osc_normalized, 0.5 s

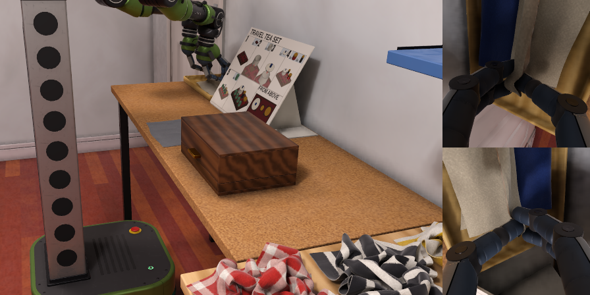R 489 122 847, 50 7 -86, 86 -2 50, 0, tips 0 -1 143, 12 4 148, -12 13 143. L 490 299 848, 50 -6 -86, -86 -2 -50, 0, tips 0 3 144, 12 -4 147, -12 -10 143. Base. Camera -164 -1586 1263, 34 87 -35, 94 -35 3

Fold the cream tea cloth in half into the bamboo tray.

[0.126, -0.001, -0.110, 0.002, 0.012, 0.001, 1.00, 0.000, 0.000, 0.000, 0.000, 0.000, 0.000, 0.000, 0.000, 0.000, 0.121, 0.002, -0.113, -0.007, 0.019, 0.000, 1.00, 0.000, 0.000, 0.000, 0.000, 0.000, 0.000, 0.000, 0.000, 0.000, 0.000, 0.000, 0.000]
